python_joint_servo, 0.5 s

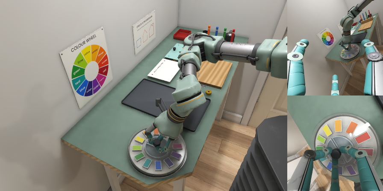R joints 73 49 -85 130 -162 108 51, 463 -213 852, 39 -4 -92, -92 8 -39, 23, tips 0 -17 146, 18 11 146, -17 10 147. L joints 22 40 -7 125 -92 68 -147, 425 107 1050, 23 -97 -7, -97 -22 -4, 142, tips 0 82 147, 71 -41 147, -71 -41 147. Torso joints 328. Base. Camera 476 229 1460, 4 -75 -66, -100 0 -6
right.servo_j([1.266, 0.856, -1.491, 2.266, -2.829, 1.881, 0.893])
right.gripper.move(0.023)
right.move_thumb(0.000, -0.017, 0.146)
right.move_index(0.018, 0.011, 0.146)
right.move_middle(-0.017, 0.010, 0.147)
left.servo_j([0.385, 0.692, -0.128, 2.182, -1.604, 1.194, -2.561])
left.gripper.move(0.142)
left.move_thumb(0.000, 0.082, 0.147)
left.move_index(0.071, -0.041, 0.147)
left.move_middle(-0.071, -0.041, 0.147)
torso.move(0.328)
base.move(0.000, 0.000, 0.000)

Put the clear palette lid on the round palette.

right.servo_j([1.272, 0.839, -1.516, 2.263, -2.858, 1.905, 0.896])
right.gripper.move(0.008)
right.move_thumb(0.000, -0.006, 0.141)
right.move_index(0.001, 0.002, 0.138)
right.move_middle(0.002, 0.002, 0.138)
left.servo_j([0.386, 0.692, -0.128, 2.182, -1.604, 1.194, -2.562])
